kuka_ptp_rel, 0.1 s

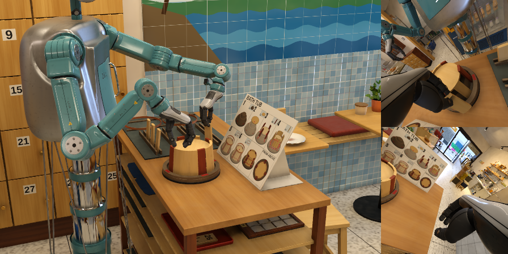R joints 8 25 -1 130 26 -95 11, 405 -265 263, 0 1 -100, 99 14 0, 19, tips 15 30 125, 21 64 126, 4 64 125. L joints 62 20 -59 43 90 -92 -106, 495 190 179, 2 4 -100, 52 85 4, 6, tips 15 -36 125, 21 -57 125, 4 -57 125. Torso joints 499. Base. Camera 507 -1808 864, -4 94 -33, 100 4 -1

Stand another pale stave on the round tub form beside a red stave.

R: GRIP(19.6)
L: PTP_REL {A1 -0.60, A2 -0.97, A3 -0.24, A4 -0.95, A5 -0.51, A6 0.86, A7 -0.72}
L: GRIP(0.0)
